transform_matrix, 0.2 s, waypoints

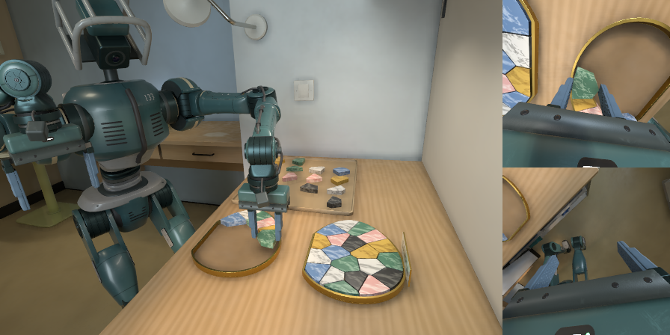R 340 -257 229, 0 0 -100, 0 -100 0, 110. L 546 86 45, -1 0 -100, -88 -48 0, 48. Base. Camera 980 -355 444, -68 64 -35, 70 71 -7
right matrix: 1.000 0.000 -0.001 0.340 0.000 -1.000 0.000 -0.257 -0.001 0.000 -1.000 0.229; gripper: 0.110
left matrix: 0.476 -0.880 -0.008 0.546 -0.880 -0.476 0.004 0.086 -0.008 0.005 -1.000 0.045; gripper: 0.048
base: 0.000 0.000 0.000

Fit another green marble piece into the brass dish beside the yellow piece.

left matrix: 0.475 -0.880 -0.007 0.547 -0.880 -0.475 0.004 0.086 -0.007 0.004 -1.000 0.041; gripper: 0.044
